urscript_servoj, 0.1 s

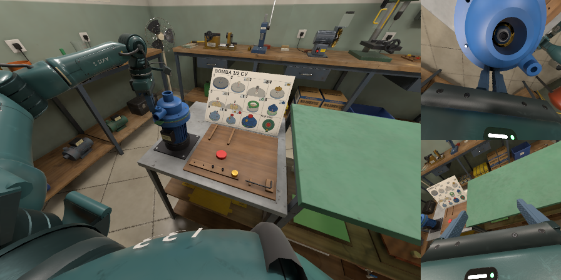R joints 104 120 -36 111 -63 93 10, 214 -502 483, 86 4 -50, -3 -99 -14, 110. L joints 102 62 -93 79 -85 99 -44, 499 421 209, 0 -1 -100, -88 -48 1, 8. Torso joints 320. Base. Head 20 42. Camera 107 29 494, 69 26 -67, 35 -94 0
servoj([1.8101, 2.0985, -0.6281, 1.9384, -1.1066, 1.6217, 0.1786]) # right
rq_move(0) # right
servoj([1.7816, 1.0778, -1.6170, 1.3761, -1.4869, 1.7270, -0.7668]) # left
rq_move(235) # left
set_torso([0.320])
set_base([0.000, 0.000, 0.0000])
set_head([0.3547, 0.7410])

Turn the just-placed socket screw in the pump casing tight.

servoj([1.8090, 2.0975, -0.6274, 1.9393, -1.1073, 1.6212, 0.1801]) # right
servoj([1.7741, 1.0766, -1.6106, 1.3732, -1.4952, 1.7210, -0.9000]) # left
rq_move(255) # left
set_base([0.000, 0.000, 0.0001])
set_head([0.3528, 0.7405])
